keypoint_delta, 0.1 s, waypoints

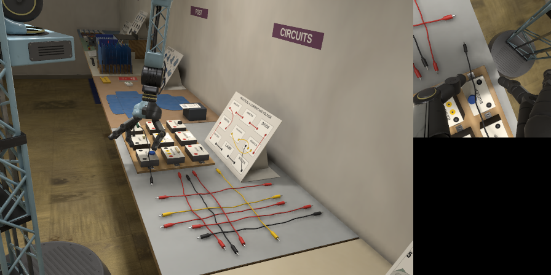R -213 592 1271, -7 94 -32, -100 -6 6, 70, tips 0 -47 175, 30 125 157, 0 46 177, -30 124 157. Base. Camera 712, 3 39 92, 100 -8 0

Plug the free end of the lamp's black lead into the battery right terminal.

R502513497529478471524472422t500500500i500499501m500500500r500500500 B500500500
